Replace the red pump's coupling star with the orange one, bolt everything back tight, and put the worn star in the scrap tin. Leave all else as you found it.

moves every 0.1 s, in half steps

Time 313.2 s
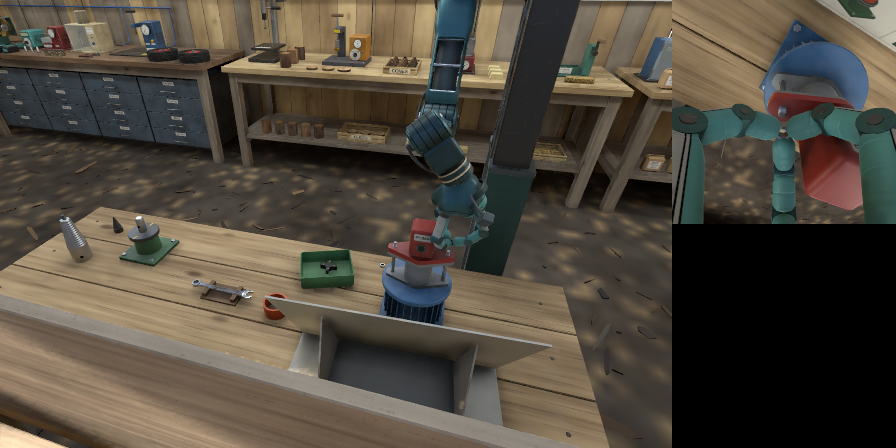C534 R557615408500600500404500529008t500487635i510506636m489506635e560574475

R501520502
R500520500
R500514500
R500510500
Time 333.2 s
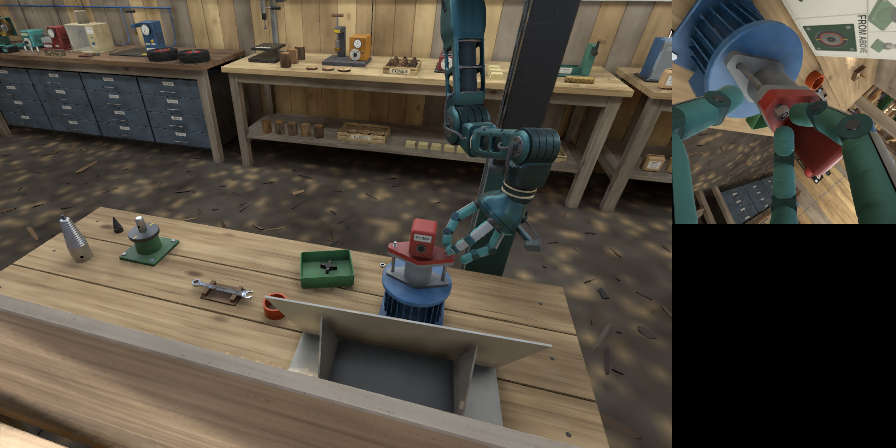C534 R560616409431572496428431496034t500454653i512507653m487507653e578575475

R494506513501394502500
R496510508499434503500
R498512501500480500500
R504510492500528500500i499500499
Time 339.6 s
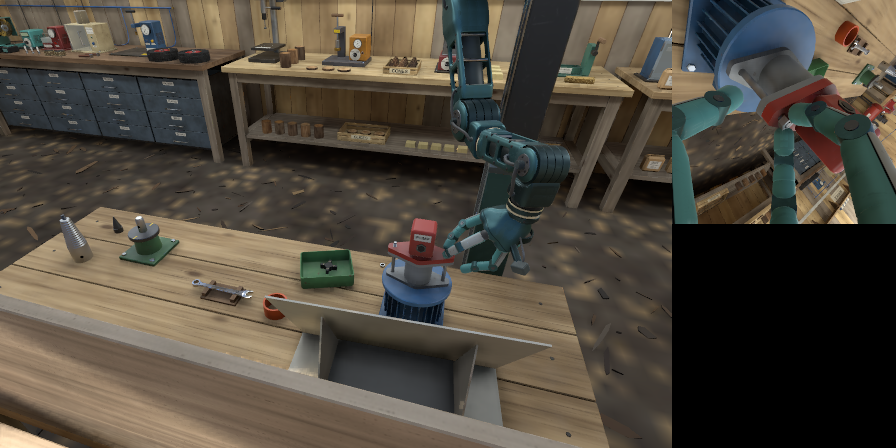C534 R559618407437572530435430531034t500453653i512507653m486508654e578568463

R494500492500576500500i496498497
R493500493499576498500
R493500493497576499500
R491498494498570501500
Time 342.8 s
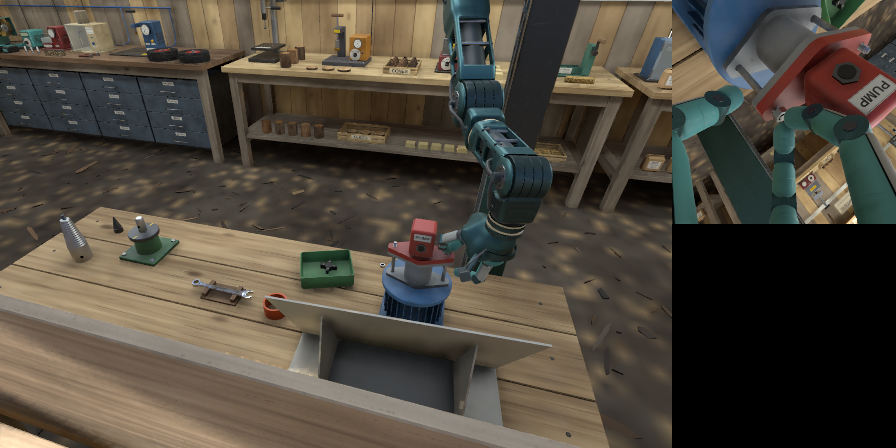C534 R558616406471572563471431566029t500453653i509505651m491505651e571554447

Rm494503502
R500500500m498501501
R501500502500492500500
R508500504500452500500
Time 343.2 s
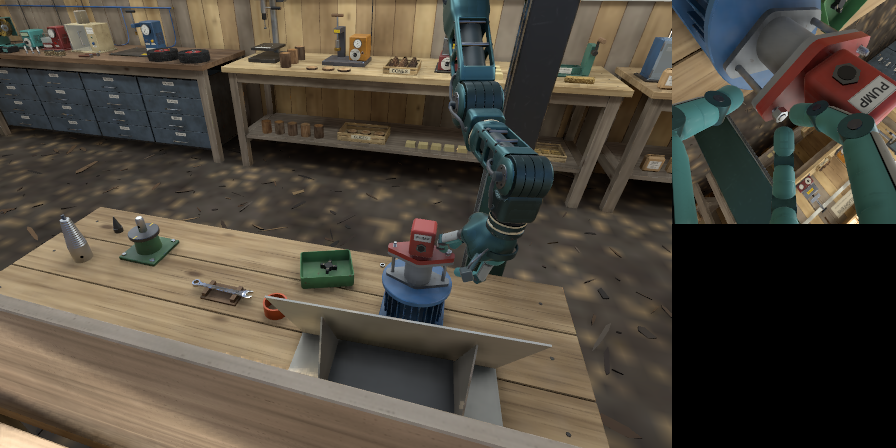C534 R558616406470572562469431565034t500454653i512507652m487507653e571554448

R513500508500410500500
R514500514500388500500
R509498518501386502500
R503500519501386502500
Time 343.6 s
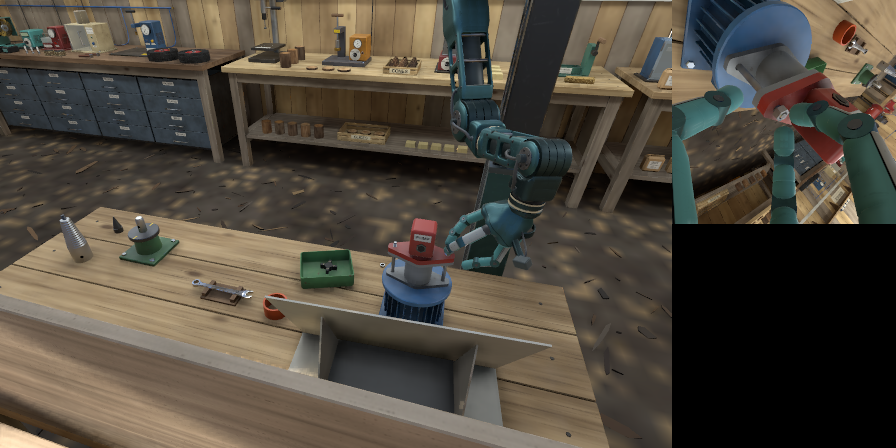C534 R560616408433572518431431520034t500453653i512507652m488507653e578568464

R499500517502386499500
R496504515502386499500
R494506513501394502500
R496510508499432503500
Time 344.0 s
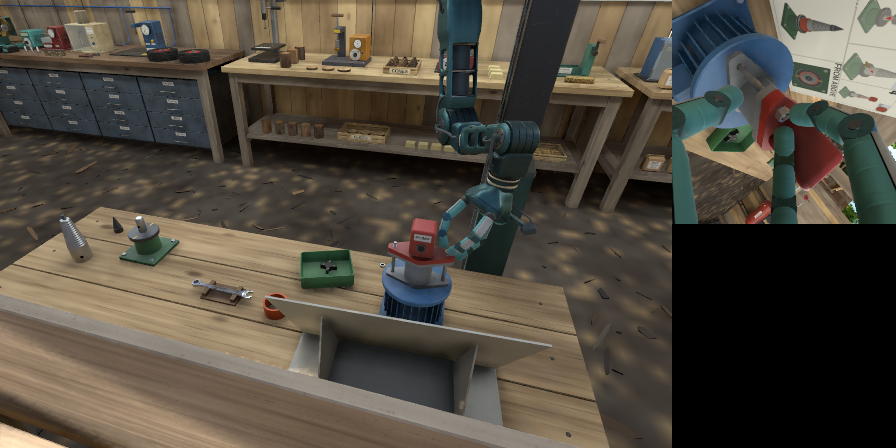C534 R559617410438572469435431468034t500453653i513507652m488507653e576579486

R500514500500480500500
R503510493500528500500
R504506488503562501500i498499500
R503504486503576501500i496498499
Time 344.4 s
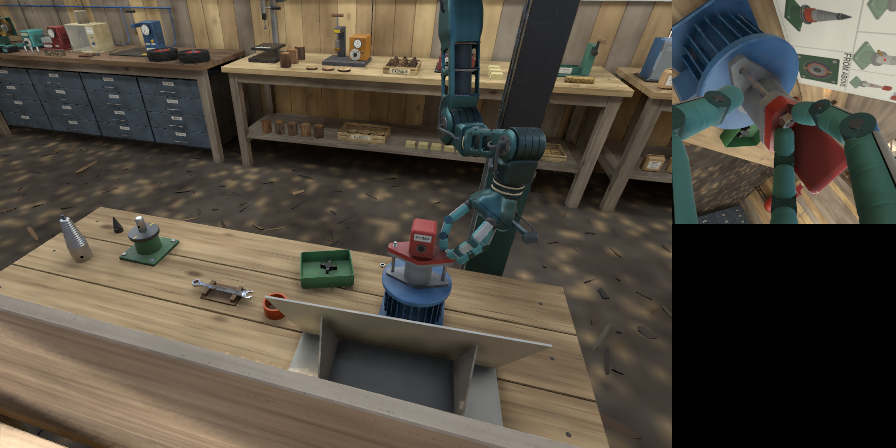C534 R560619409433572482431431481035t500453653i514508653m487508653e577578483

R503500486500578500500i494496498m501499499
R501498490499576498500i493496498m503498498
R499498491499576498500m505497498
R496500491500576500500i494497498m507496497
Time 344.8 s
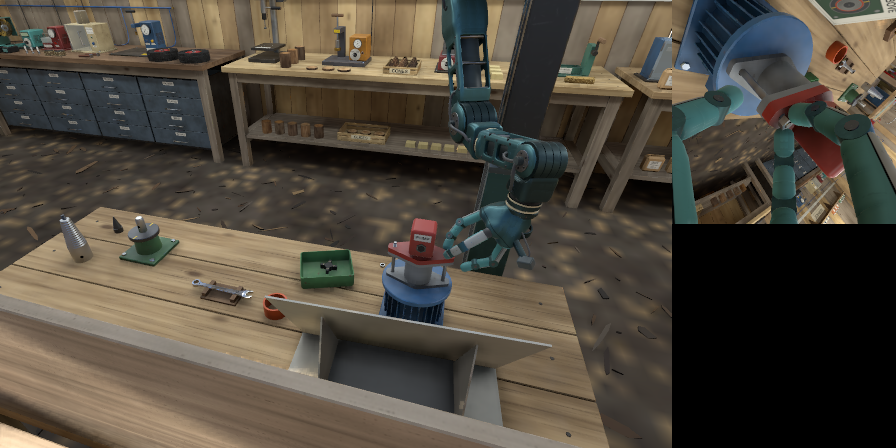C534 R560618408432572516430431516034t500453653i512507653m486508653e578570467

R496500491500576500500i495497497m508495496
R494500492499576498500i497498497m509495496
R493500493499576498500
R492500491498576501500
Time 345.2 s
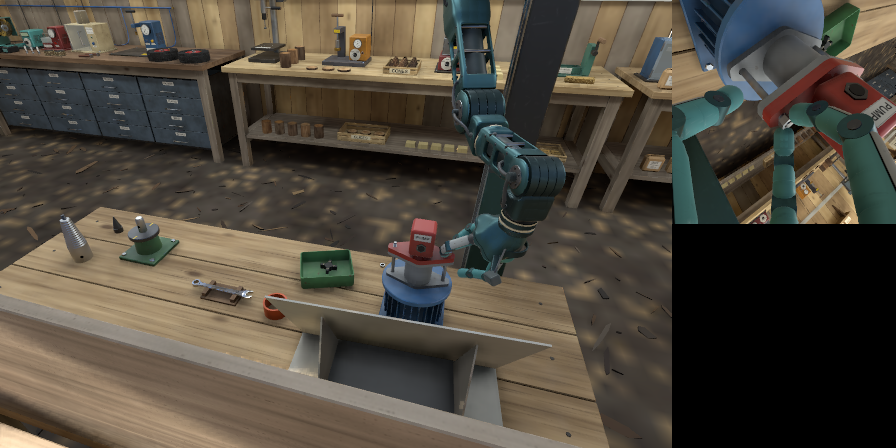C534 R559618407456572554454430555034t500453653i512507652m488507653e575560453

R490498492498570501500
R494490494499544498500
R499484498499508498500i500500501m500500499
R506488506498454501500i502501502
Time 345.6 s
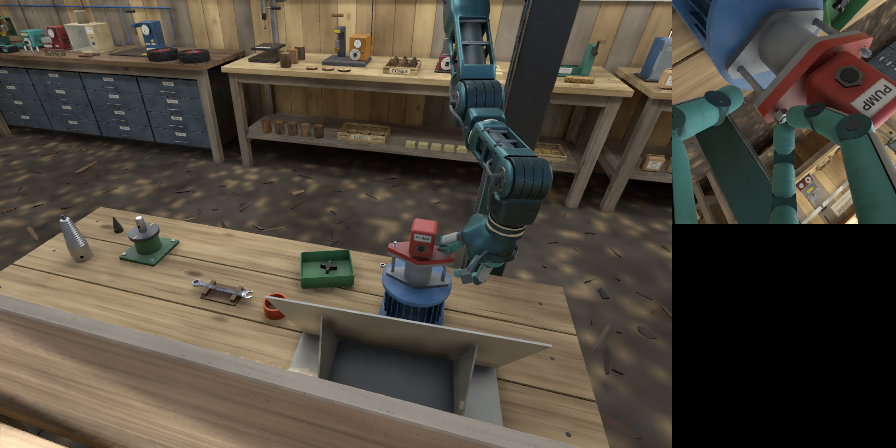C534 R558616406468572561466431564030t500453653i511506652m491505651e571554447

R512496511500408500500m495503502
R516500516500388500500i501501500m498501501
R511500519501386502500
R503500519501386502500
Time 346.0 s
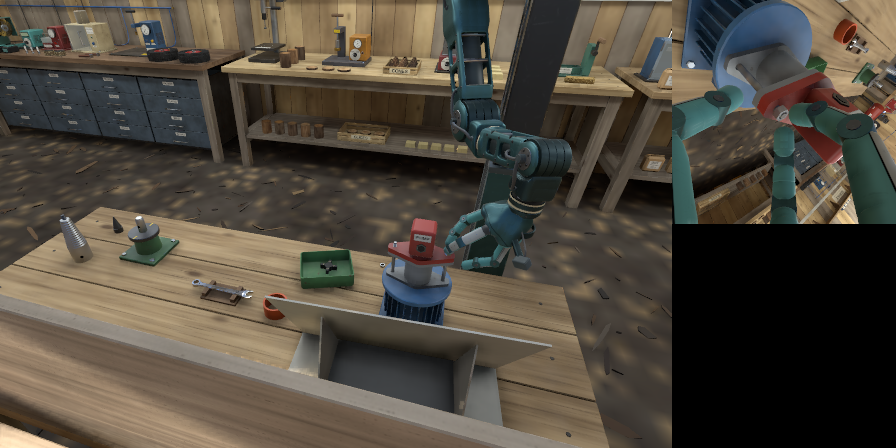C534 R560616408433572518431431520033t500453653i512507652m487507652e578568463

R499500517501384502500
R496504515500386500500
R493508514500394500500
R497510509501432502500
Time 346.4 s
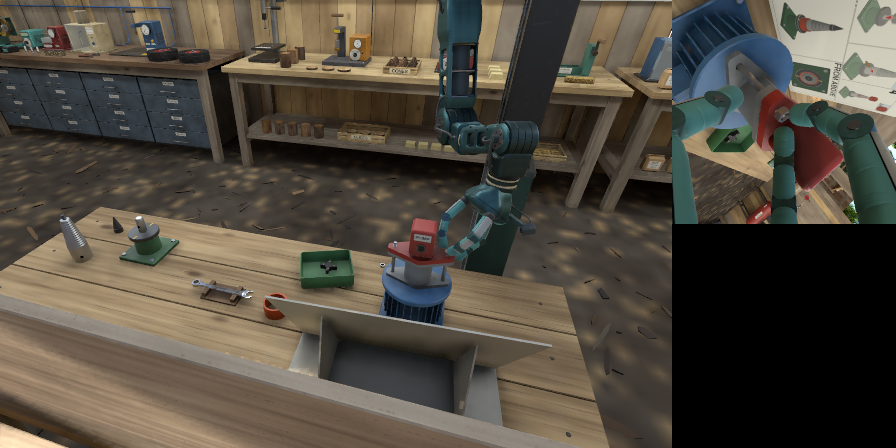C534 R559617410440572465437431465034t500453653i512507652m488507652e576579486

R501512502501480502500
R504510492501528502500
R506508487502562499500i499499500
R503504486502576499500i496498499
